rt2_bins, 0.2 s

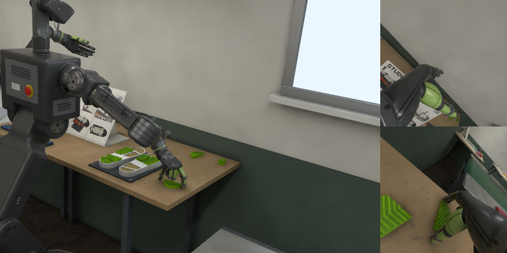R 300 -470 816, 1 0 -100, 9 -100 0, 96, tips 16 -10 124, 23 103 125, 7 105 125, -10 40 66, -21 39 60. L 517 269 1263, 43 -89 -16, -78 -45 43, 96, tips 15 12 123, 21 -106 124, 4 -106 125, -13 -107 122, -28 -104 102. Base. Camera -969 -1342 1545, 80 51 -30, 56 -82 9

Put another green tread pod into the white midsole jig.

0 128 128 125 128 128 128 0 128 128 128 128 128 128 128 128 128 128 128 128 128 128 128 128 128 128 128 128 128 0 128 128 128 128 128 128 128 128 128 128 128 128 128 128 128 128 128 128
